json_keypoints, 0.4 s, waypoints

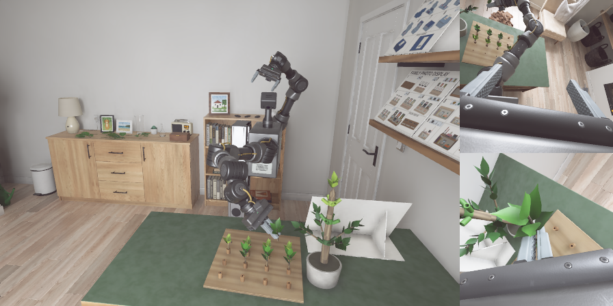R 175 -844 1053, 71 -3 -70, -46 -78 -43, 5. L 29 -176 1532, -32 -74 -59, -93 13 35, 110. Base. Camera 211 -1751 1627, -21 93 -29, 97 23 1
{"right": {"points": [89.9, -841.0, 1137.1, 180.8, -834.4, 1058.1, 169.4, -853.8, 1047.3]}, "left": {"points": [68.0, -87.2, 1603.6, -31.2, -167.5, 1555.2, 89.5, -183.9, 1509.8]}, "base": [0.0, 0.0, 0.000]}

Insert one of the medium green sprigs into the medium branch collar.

{"right": {"points": [225.0, -810.8, 1207.2, 314.1, -809.1, 1126.2, 300.5, -816.6, 1113.6]}, "left": {"points": [68.2, -87.1, 1603.6, -31.0, -167.4, 1555.3, 89.7, -183.9, 1509.8]}, "base": [0.0, 0.1, 0.000]}
